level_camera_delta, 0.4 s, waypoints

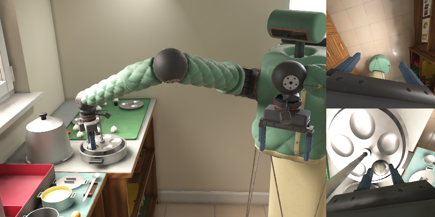R -350 755 1539, 1 100 0, 37 0 -93, 45. L 307 507 947, 0 100 0, -84 0 54, 110. Base. Camera 830, -2 36 93, 100 5 0

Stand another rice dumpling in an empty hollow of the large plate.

R501497500501500501499 L500500500 B500500500
